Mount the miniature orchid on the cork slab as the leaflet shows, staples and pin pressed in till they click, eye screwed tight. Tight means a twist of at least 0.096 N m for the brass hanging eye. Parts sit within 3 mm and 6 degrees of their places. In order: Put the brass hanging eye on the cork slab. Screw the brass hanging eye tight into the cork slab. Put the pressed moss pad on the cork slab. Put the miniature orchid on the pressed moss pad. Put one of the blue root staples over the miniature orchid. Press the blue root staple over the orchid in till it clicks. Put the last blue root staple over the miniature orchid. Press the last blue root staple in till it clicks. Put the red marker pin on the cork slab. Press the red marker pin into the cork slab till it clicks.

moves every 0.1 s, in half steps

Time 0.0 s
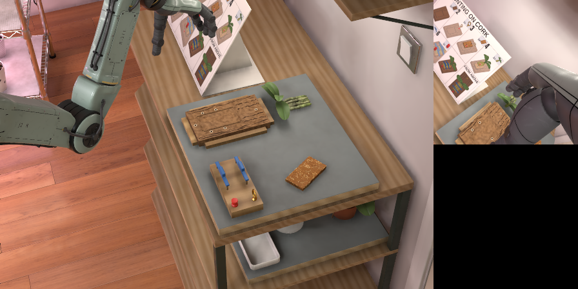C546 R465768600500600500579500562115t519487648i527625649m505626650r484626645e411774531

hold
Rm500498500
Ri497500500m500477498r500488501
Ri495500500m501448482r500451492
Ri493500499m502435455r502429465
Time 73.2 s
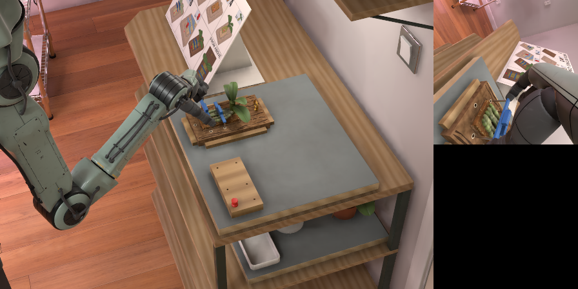C546 R477821595554582519468499595054t520505649i520603650m508554575r486551567e402802502

R500510500
R500512500
R500514500
R500514500
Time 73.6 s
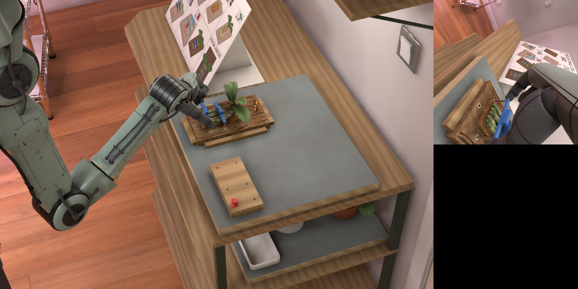C546 R477824595554582519468499595054t520505649i520603650m508554575r486551567e401802501

R500512500
R500508500
hold
hold
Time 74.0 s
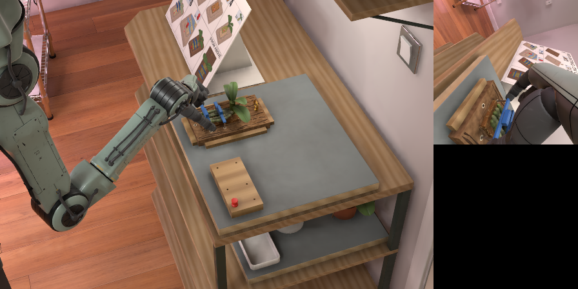C546 R477826595554582519468499595054t520505649i520603650m508554575r486551567e401802501

hold
Rt501506500i500494500
R501500498499500502500t500499500i500499500
Ri500501500
hold
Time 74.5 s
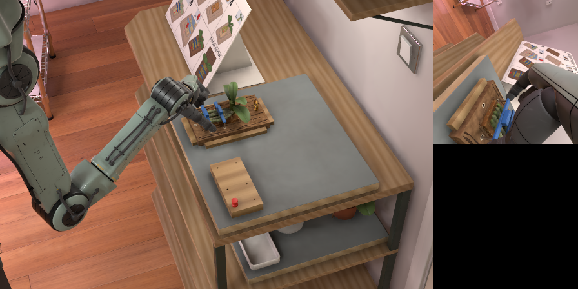C546 R478826595553583518468499595057t520503649i519605650m508554575r486551567e401802501

Rt500499500i500501500
R500498500i500501500
R500492500501500498500t500496500i500504500
R499486502
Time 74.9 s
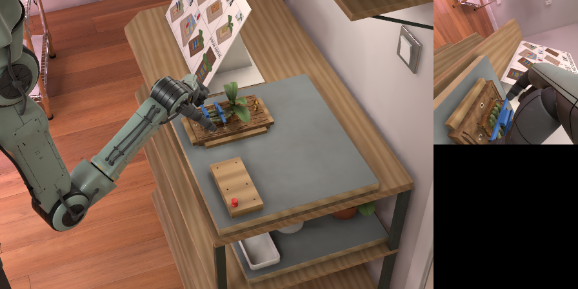C546 R478825595554582519468499595060t520501649i519607650m508554575r486551567e401802501

R497484501494500506500t500498500i500504500m500499503r500499502
R498482503488500514500t500501500m500498508r500499506
R499486504492500512500t500502500m500499510r500499508
Rm500499509r500499507
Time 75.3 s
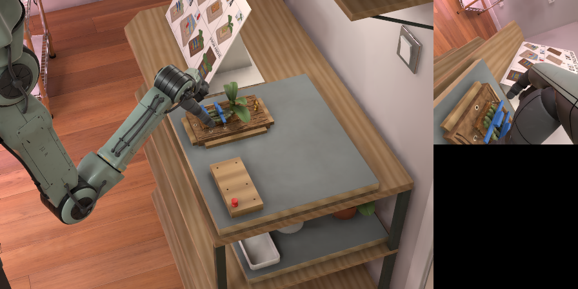C546 R477822596548586514468502595061t520501649i519610650m508552584r486550574e405802505

Rm500500506r500499506
Rm500500504r500499505
Rt499503500i500497500m500501503r500499504
Rt499506500i500494500
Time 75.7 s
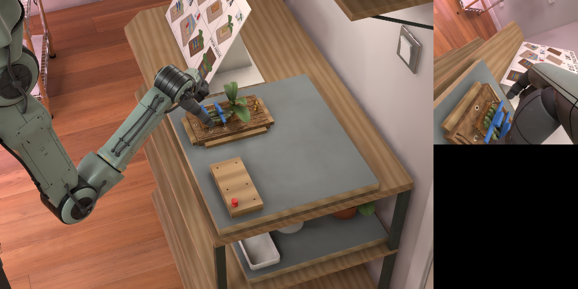C546 R477822595548586514468502595059t520503648i519609650m508552589r487549580e405802505

Rt500509500i500491500
Rt500511500i500489500
Rt500512500i500489500
Rt500510500i500494500
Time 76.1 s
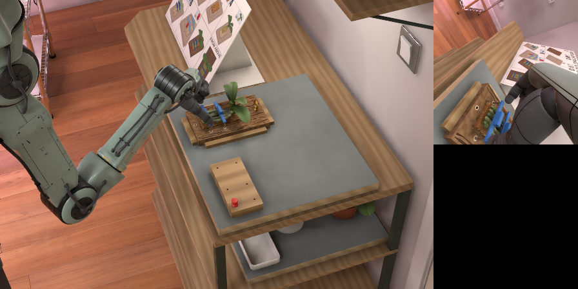C546 R477822595548586514468502595040t519515649i519596650m508553590r487548580e405802505

Rt500504500i500495500
Rt500502500i500498500
Rt500501500i500496500m500500499r500500499
Rt500509499i501489499m500500497r500500497
Rt500501500i500500501m500499500r500500499
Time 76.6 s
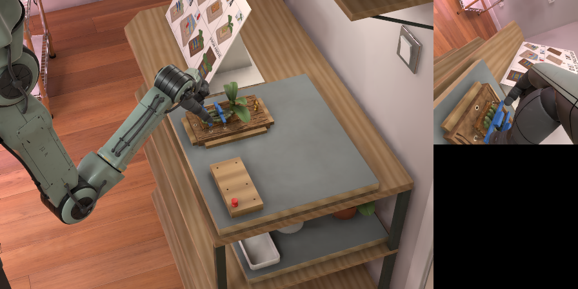C546 R477822595548586514468502595032t519520648i520590650m508553589r487548579e405802505

R500506500i500503500m500500501r500500501
R500512500
R500516500
R500520500
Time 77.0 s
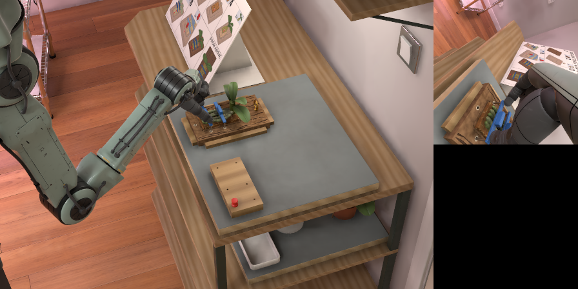C546 R477823595548586515468501595032t519521648i519591649m508553590r487548580e405802505

R500522500i500503501
R501526498t502498501
R503528499i501504501
R503528499t503497501
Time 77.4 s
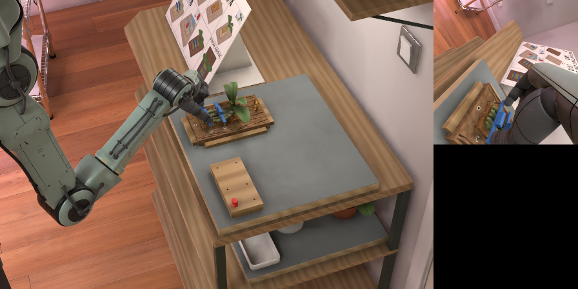C546 R477823595549586516469501595032t517521649i519591650m508553590r487548580e404802504

R503530499t504497501
Ri501505501
hold
Rt505496500
R503528502i502506501
R503522502t506495500
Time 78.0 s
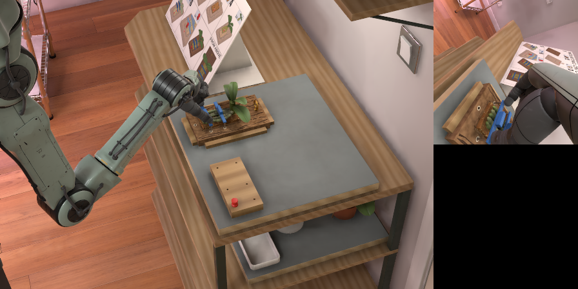C546 R477823595549586516469500595032t518521648i519591650m508553590r487548580e404802504

R503512499
R502500501t506495501i502507501
R502490501t505496501
R500480500
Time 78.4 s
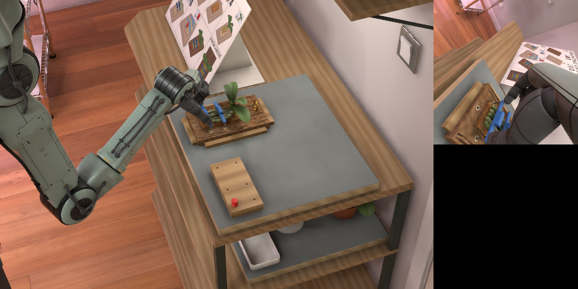C546 R477822595548586515468502595039t523516649i521597651m508553590r487548580e405802505

R499470497t498502500i499497500
R503474488t496503499
R508482474i499496499
R513488456501500498500t498502500
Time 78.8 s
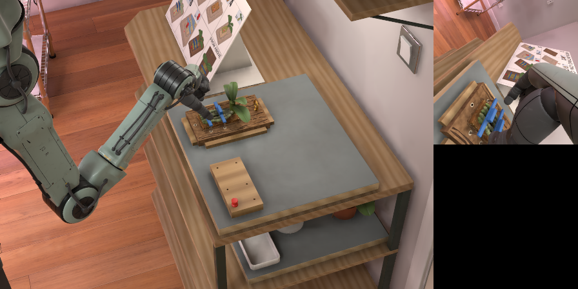C546 R478816592548586515468502595036t520519648i520594650m508553590r487548580e406802505

R516494436503500499500
R519498414503500499500
R524502398504500498500
R527506391505500496500
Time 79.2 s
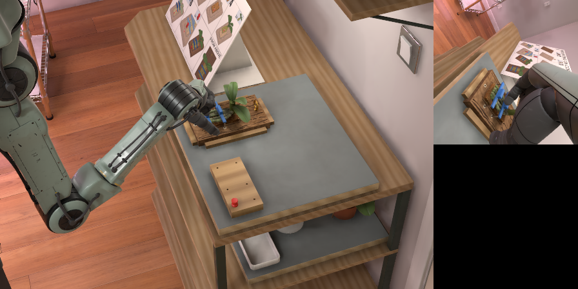C546 R482816574549585518468499595034t520519649i520593650m508553590r487548580e401803499

R527506391504500498500
R526508395504502498500
R525510397504502498500
R523512396504500498500
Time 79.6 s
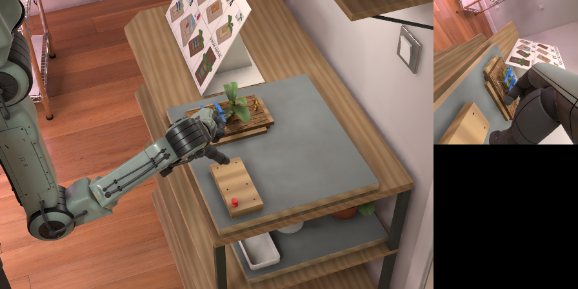C546 R488817551551583522468495595034t520519649i520593650m508553590r487548580e396803495

R526512395502500497500
R526514400501502498500
R523514414500502500500
R517514434500500500500
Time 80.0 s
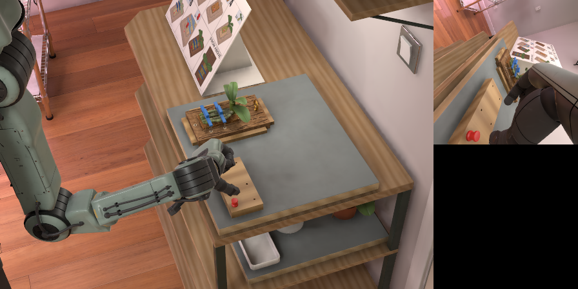C546 R493819530552582525467492594034t520519649i520593650m508553590r487548580e398803494

R512516453
R509512472
R505506489
R501502498
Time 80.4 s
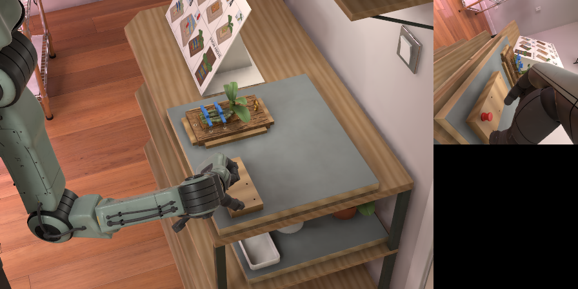C546 R495822523552582525467492594034t520519649i520593650m508553590r487548580e400803493

hold
hold
R497518501500502500500t500503500i500498500
R497532501t500506500i500494500
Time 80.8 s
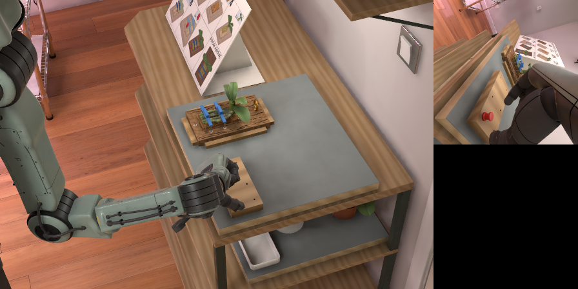C546 R495823523552582524468492594034t520520649i520593650m508553590r487548580e399803493

R499534502t500509500i500491501
R500528500t500511500i500489501
R500516500t500503499i500497499
Rt501516496i502484496m500500497r500500497
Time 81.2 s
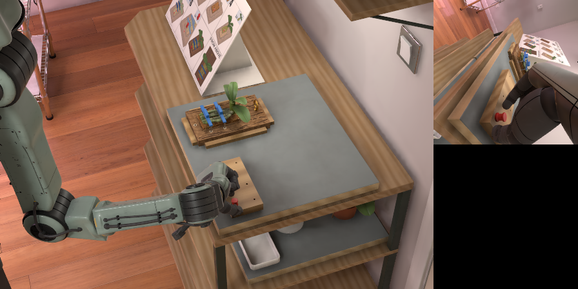C546 R495829523552582524468492594018t520530649i520582650m508553590r487548580e397803494

Rt500501500i500497500m499500500r500499500
R500500500t500501501m500500501r500500501
Rt500501500i500499500m500500501r500500501
Rt500498500i500499500m500500501
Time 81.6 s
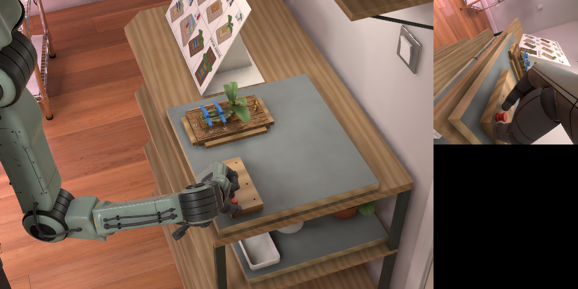C546 R495829523552582524468492594013t520533648i521578650m508553589r487548580e397803494

Rt500502500i501496500
Rt499502501i500499501
Ri500496501
Rt500504500i500495500
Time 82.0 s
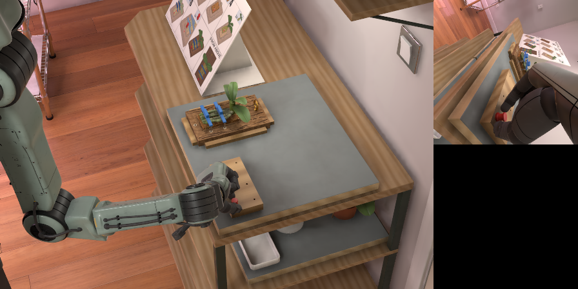C546 R495829523552582524468492594008t519536649i521575650m508552590r487548579e397803494

Rt500505500i500494500
Ri501493500
Rt500499500i501494500
Rt500502499i500497499
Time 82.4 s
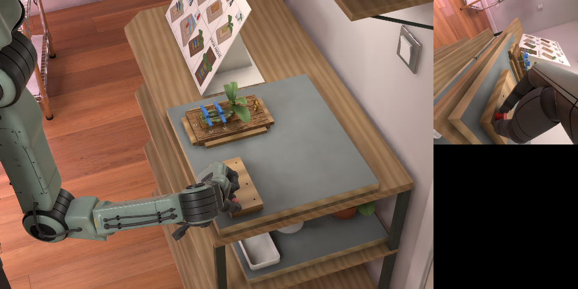C546 R495829523552582524468492594003t519539649i521569651m508552590r487548579e397803494

Rt501506498i501494497m500500497r500500498
R500498500t501509498m500499496r500500496
R500488500i501494498
R499476502i501495499m500500496r500500496
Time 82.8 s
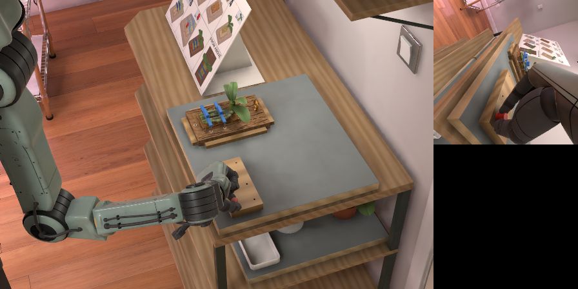C546 R495828523552582524468492594001t520540648i522568650m508552586r487548576e397803494

R496476514t500505499m500500496r500500497
R490480529501500498500t500503499i500497499r500501497
R484484547m500501497
R477486564r500501499
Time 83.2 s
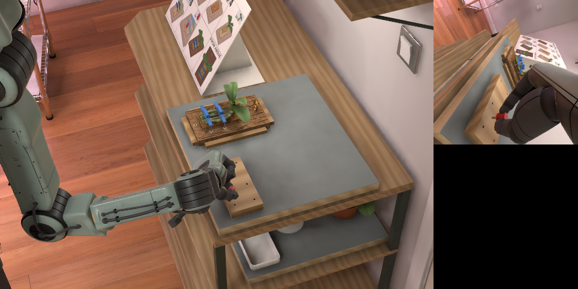C546 R493824529553581524468492595001t519540648i522568650m508552582r487549572e395803494

R469488583m500501499
R464490598
R462490604501500498500
R462492602t501505499i501496499
